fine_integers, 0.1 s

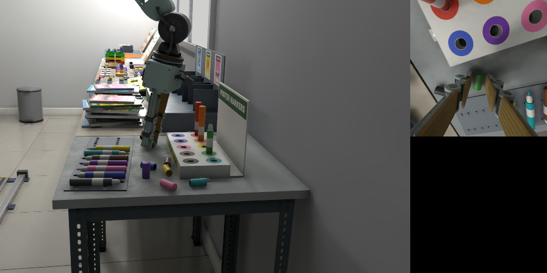R 891 -146 29, -19 9 -98, -44 -90 0, 32. Base. Camera 823 -1379 388, 18 94 -27, 98 -18 4
89140,-14646,2860,-30000,6874,3159,3161,0,0,0

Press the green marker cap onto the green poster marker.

89140,-14646,2860,-29960,7000,3167,0,3,-11,1
